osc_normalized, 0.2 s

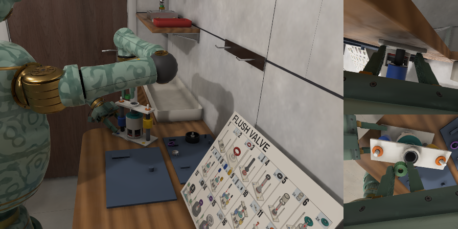R 474 -196 187, 0 0 -100, 28 -96 0, 25. L 494 -134 23, -9 -85 -51, 99 -10 0, 55. Base. Camera -426 -845 594, 82 41 -40, 46 -89 3

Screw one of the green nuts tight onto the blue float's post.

[0.064, 0.163, 0.004, 0.007, -0.005, 0.385, 0.76, 0.000, 0.000, 0.000, 0.000, 0.000, 0.000, 0.00, 0.000, 0.000, 0.000]
